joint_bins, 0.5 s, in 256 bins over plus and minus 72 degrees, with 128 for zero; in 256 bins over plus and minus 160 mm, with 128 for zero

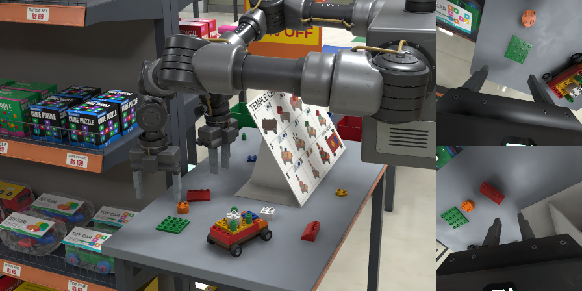R joints 95 10 -114 90 -66 5 10, 531 -97 95, 0 0 -100, -35 -94 0, 35. L joints 96 5 -120 67 -65 16 -111, 612 113 103, 0 0 -100, -100 -9 0, 84. Torso joints 744. Base. Camera -16 1354 788, 33 -87 -38, -94 -34 -4

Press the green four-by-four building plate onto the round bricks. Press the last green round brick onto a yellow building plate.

126 149 127 122 127 129 136 82 121 120 123 123 134 126 117 194 128 128 128 128
